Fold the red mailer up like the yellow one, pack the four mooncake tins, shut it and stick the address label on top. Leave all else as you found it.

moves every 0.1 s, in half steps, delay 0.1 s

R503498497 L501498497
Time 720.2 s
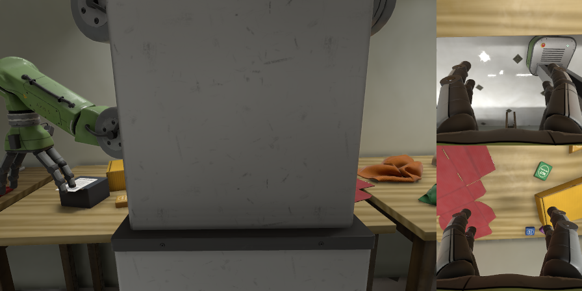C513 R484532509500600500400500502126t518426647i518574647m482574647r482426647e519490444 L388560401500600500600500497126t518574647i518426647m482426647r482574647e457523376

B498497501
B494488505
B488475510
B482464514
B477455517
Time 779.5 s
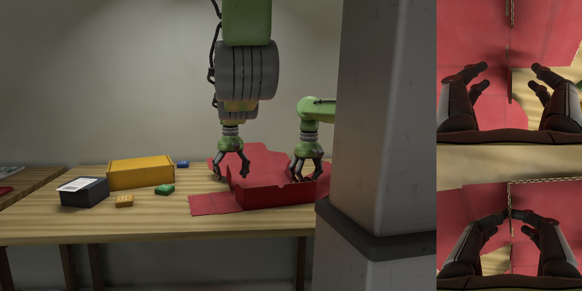C513 R576589473500600500401500483000t518495645i518508638m482530647r482470647e601514401 L509585484500600500402499481075t518545647i518455646m482455647r482545647e511512407

Lt500489500i500509500m500509500r500491500
Li500511500m500515501r500485501
Lm500520498r500480498
Lm500520496r500480496
Lm500520495r500480495
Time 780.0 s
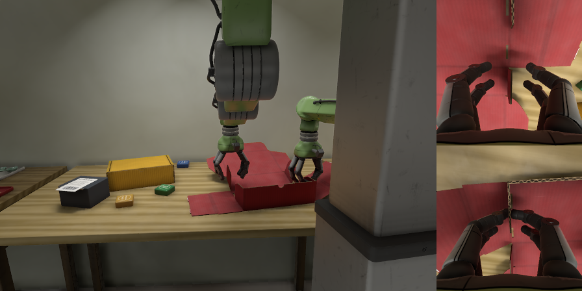C513 R576589473500600500401500483000t518495645i518508638m482530647r482470647e601514401 L509585484499600500402499481055t518535647i518464646m482470646r482529646e511512407

Lm500519494r500481494
Lm500517493r500483493
Lm500516493r500484493
Lm500514494r500486494
Lm500514495r500486494
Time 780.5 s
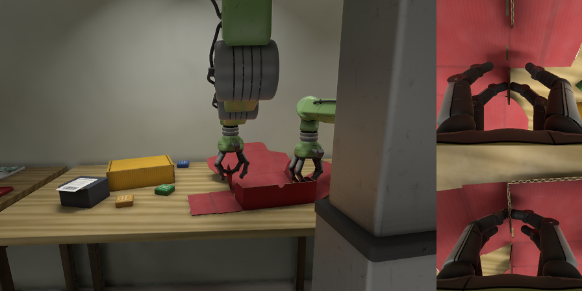C513 R576589473500600500401500483000t518495645i518508638m482530647r482470647e601514401 L509585484499600500402499481053t518535647i518465646m482492639r482507639e511512407

Lm500514494r500486493
hold
L501498497
L503498486
L505500474
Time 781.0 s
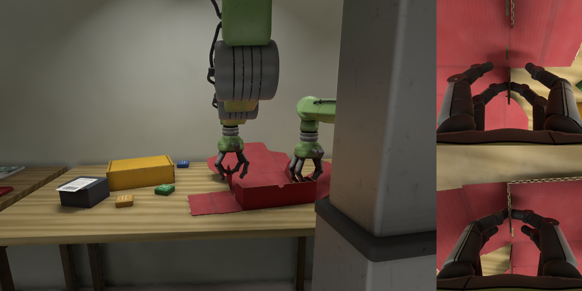C513 R576589473500600500401500483000t518495645i518508638m482530647r482470647e601514401 L509584484500600500402499481053t518535647i518465646m482493640r482507640e511512406

R503504497 L507504465
L509508462
L508514460
L508522460
L507528463
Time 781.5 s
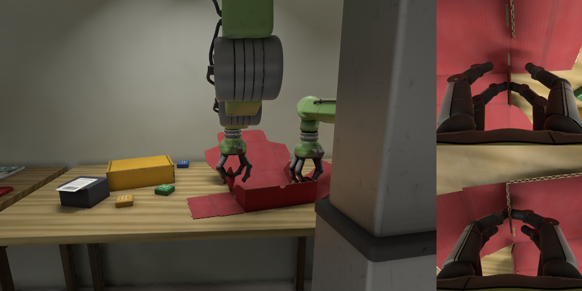C513 R576589473500600500401500483000t518495645i518508638m482530647r482470647e601514401 L512586474499600501402500481053t518535647i518465646m482493640r482507639e511515397

L506534467
L504536473
L504538477
L503536481
L501532487
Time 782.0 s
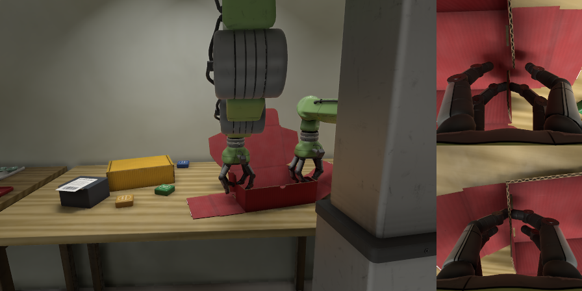C513 R576589473500600500401500483000t518495645i518508638m482530647r482470647e601514402 L513593467499600501402499481053t518535647i518465646m482493640r482506638e512518391

hold
hold
L500506500
hold
Lt500490500i500508500
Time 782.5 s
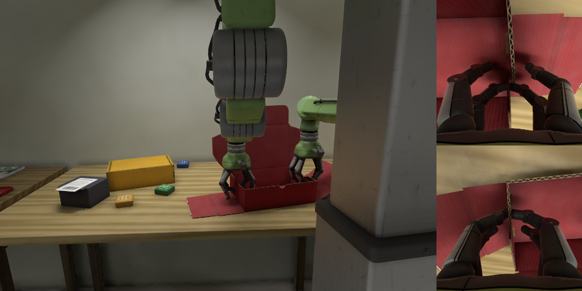C513 R576589473500600500401500483000t518495645i518508638m482530647r482470647e601514402 L513595466499600501402500481053t518535647i518465646m482493640r482506639e512519390

Lt500479500i500511502
Lt500478499i500519495
Lt500477497i500519495
Li500519494
Li500517493
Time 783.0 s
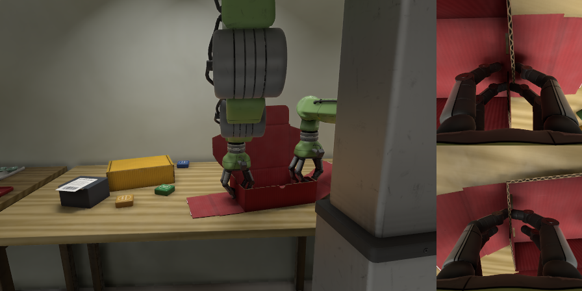C513 R576589473500600500401500483000t518495645i518508638m482530647r482470647e601514402 L513596466499600500402500481007t518508646i518485643m482493640r482506639e512519390

Li500516493
Lt500495498i500517491
hold
hold
Lt500493496i500516491
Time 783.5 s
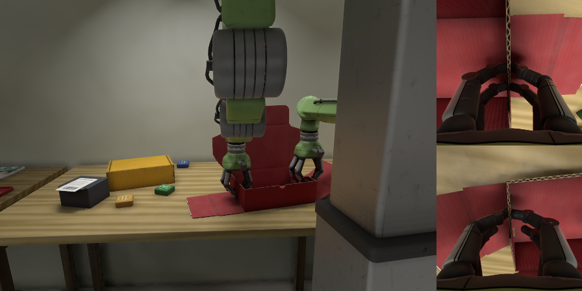C513 R576589473500600500401500483000t518495645i518508638m482530647r482470647e601514402 L513596466499600500402499481000t518507646i518493641m482493640r482506639e512519390

Rt500509495i500491496 Lt500490494
R501504497t499500500i500499500 Lt500486492
Rt500499500i500501500m500501500r500499500 Lt500483490
R501502497m500501500r500499500 Lt501481490
R503478503m500499498r500501498 Lt501479489
R505438513499500503500t500498500i500499499m500498496r500502496
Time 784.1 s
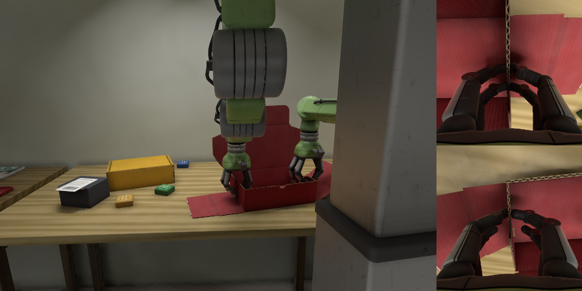C513 R577585474500600500401500483001t518493646i518510639m482529646r482470646e602513401 L513595466499600500402499481000t519503644i518491641m482493640r482506639e512519390

R521428522501498513500t501480503i500501496m500503495r500497495
R553456526501496525500t501478502i500501494m500503494r500497494
R575486526500494532500t501477501i500505495m500506495r500494495
R582500528501494534500t500485497i500509496m500505497r500495497
R582506528501494536500t500490495i500514498m500506499r500495499
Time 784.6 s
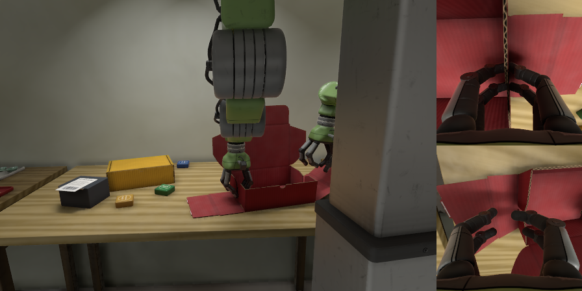C513 R590577481477597500405478479030t519468647i518513632m482533639r482467639e608511404 L513595466499600500402499481000t519503644i518490642m482493640r482506639e512519390

R582506528501494536500t500494494i500516499r500496500
R584506527501494534500t500497494i500518503m500503500r500497500
R586508528503494533500t500500495i500514505
R586516528503494529500t500500497
R587528524499496520500i500506505
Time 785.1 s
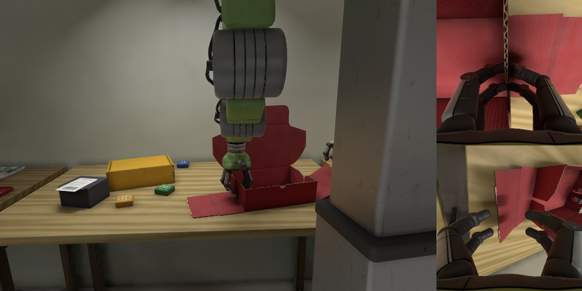C513 R613580488447585499419448473056t518463639i518535636m482537638r482463639e621510418 L513595466499600500402499481000t519503644i518490642m482493640r482506639e512519390

R567546516498498512500i500503503
R531564507499500507500t500499500
R488548496500500504500
R450506488500500504500
R428474481500500504500
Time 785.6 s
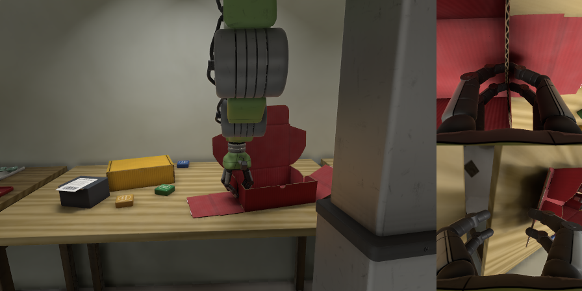C513 R617590490439579497425440473058t518462639i518536638m482537638r482462639e628512426 L513595466499600500402499481000t519503644i518490642m482493640r482506639e512519390

R419466476498500505500
R418464479499498507500i500504502
R421462480497498508500i500505502
R424462481497498510500i500504501
R424468481498498512500i500501500
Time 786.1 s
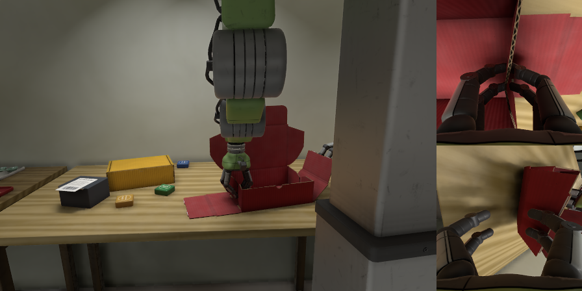C513 R597580485434575495429435473061t518462639i518539639m482537638r482462639e619511417 L513596466499600500402499481000t519503644i518490642m482493640r482507639e512519390

R423478479498498512500
R420484478497498510500i500499499
R419496476
R424516472500500500500
R437528471505502491500i500501500
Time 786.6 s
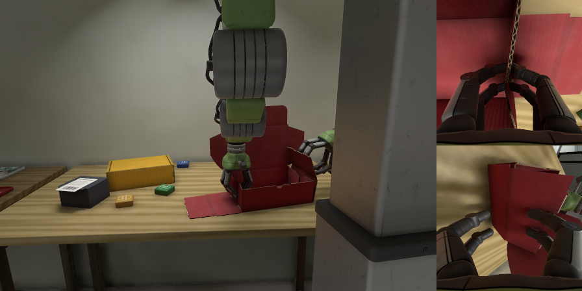C513 R575578479430571493433431474059t518462639i518537638m482537638r482462639e612512410 L513596466499600500402499481000t519503644i518490642m482493640r482507639e512519390

R459528478512504480500
R478524483518506474500i500503501
R488522485521508472500i500503502
R491522488523508471500i500503502
R494522491524508473500
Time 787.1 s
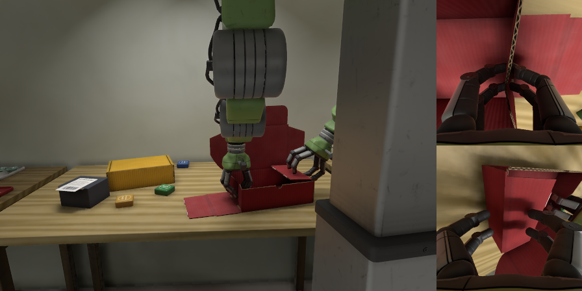C513 R569584475447585508418452469061t518462639i518539638m482538638r482462639e608516395 L513596466499600500402499481000t519503644i518490642m482493640r482507639e512519390

R496520491525510475500
R496520491526510474500
R496522491527510476500
R497522493527512476500i500498500
R498514494521510483500
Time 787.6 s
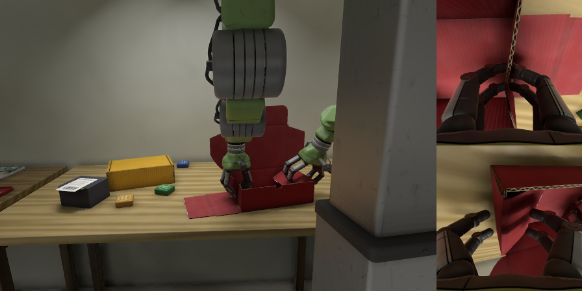C513 R569590474470589533407480469063t518462639i518540639m482538638r482462639e609518381 L513596466499600500402499481000t519503644i518490642m482493640r482507639e512519390

R500506496512504493500i500497500
hold
Ri500497500
Ri500496500
R503504501501500497500t500504495i500498500m500495493r500504493
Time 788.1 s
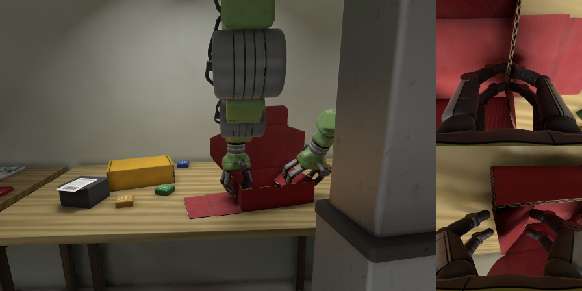C513 R568591474473588538406484470062t518462639i518540639m482538638r482462639e609519379 L513596466499600500402499481000t519503644i518490642m482493640r482507639e512519390

R501510504507502495500t500505493
R501514504509504494500i500499500m500496493r500504493
R501514504506504493500m500496497r500504497
R502512506503504492500t500501499m500495499r500505498
R504512505503504492500t500501498r500505499
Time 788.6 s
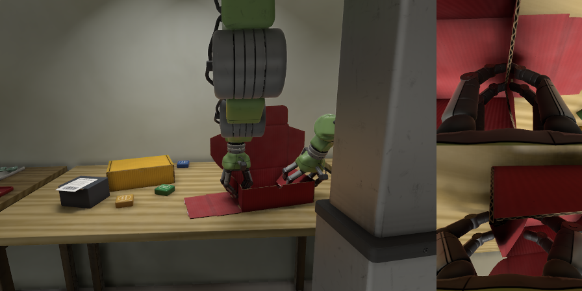C513 R569594475479588543404491472057t518467632i518540639m482530631r482469631e609520379 L513596466499600500402499481000t519503644i518490642m482493640r482506639e512519390

R503510503503504492500t500502499m500495500r500505500
R503510503503504490500t500503499m500495500r500505500
R505508502503504490500t500503500m500495500r500505500
R505508502t500503500m500499500r500505500
R504508500500502496500m500501500r500505500
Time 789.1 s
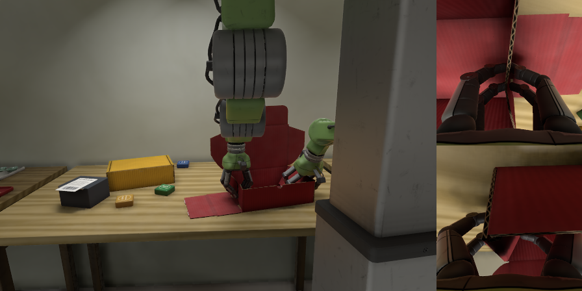C513 R570596476486588545403498475052t518471631i518539639m482525631r482476630e609521380 L513596466499600500402499481000t519503644i518490642m482493640r482506639e512519390

R506506500500504496500t500505500m500501500r500505500
R506506500500502496500t500506500r500505500
R506504500500502496500r500505500
R504502500502502495500r500505500
R505502502t500501500m500499500r500505500
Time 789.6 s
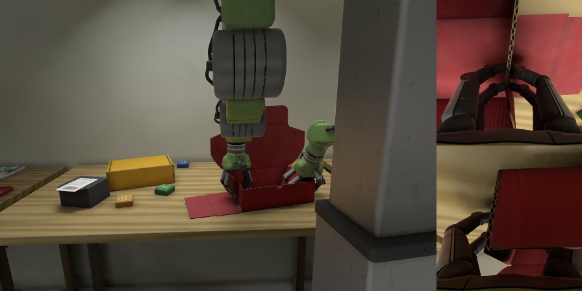C513 R572598477491588546403502477046t518477631i518539639m482528631r482483630e609521381 L513596466499600500402499481000t519503644i518490642m482493640r482506639e512519390

R505502502501502497500t500501500r500505500
R507500501500504496500t500501500m500499500r500499500
Rt500502500m500499500r500499500
R504502500502502495500
R506502500t500502500m500499500
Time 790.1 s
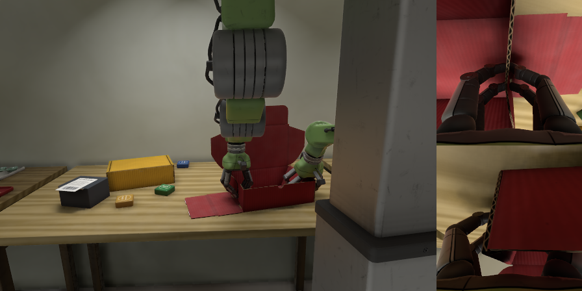C513 R573598477495588547402505479044t518479631i518539639m482529631r482485631e609521381 L513596466499600500402499481000t519503644i518490642m482493640r482506639e512519390

R506502500
R509502501498500501500
R511500500498496505500m500499499
R511498500498494512500t500498499i500494499m500495498r500504498
R506496500497492514500t500499499i500490499m500492497r500506497
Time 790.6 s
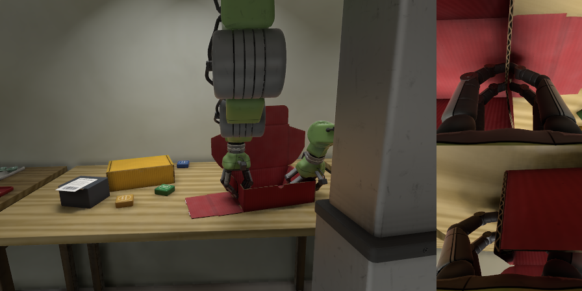C513 R574598477489588545403500476043t518479630i518538639m482530631r482486630e609521380 L513596466499600500402499481000t519502644i518489642m482493640r482506639e512519390

R502494499496492517500t500500498i500490498m500491497r500506497
R501494497496492517500t500502499i500491499r500505498
R501494497497492514500t500502499i500493498m500494498r500504499
R500494500499492513500t500503499i500493497m500494497r500505498
R500494500498494512500t500503499i500492496m500493497r500506497
